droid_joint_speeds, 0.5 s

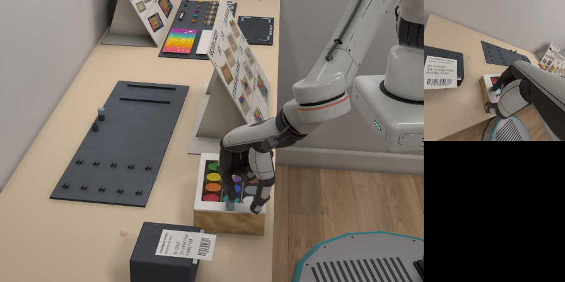R joints -52 44 75 -64 88 93, 570 422 97, 2 0 -100, 63 -78 1, 22, tips 21 36 177, 22 96 178, 9 62 105, -14 57 94, -30 55 84. Torso joints 524. Base. Camera 801 1549 859, -13 -86 -49, -99 13 2

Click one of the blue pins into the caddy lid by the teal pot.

[0.00, 0.00, 0.01, 0.00, -0.01, 0.01, 0.82, 0.000, 0.000, 0.000, -0.001, 0.005, 0.000, 0.000, 0.000, 0.000, 0.000, 0.000, 0.000, 0.000, 0.000, 0.000, 0.000, 0.000, 0.000, 0.000]
